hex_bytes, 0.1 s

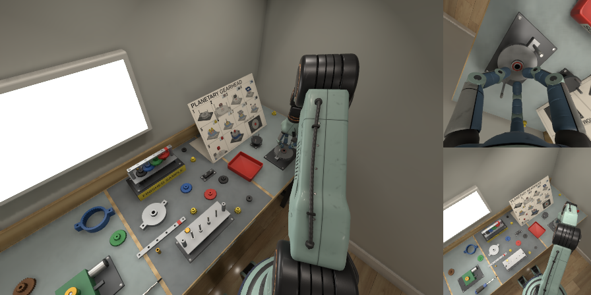R 303 636 637, 1 100 2, -77 0 64, 23, tips 0 -21 147, 16 9 147, -16 9 147. Base. Head -43 46. Camera 715, 0 72 69, 100 0 0

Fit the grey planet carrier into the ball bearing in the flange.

80E89676B7F47957E1D45800800800800800800800800800800800800800800
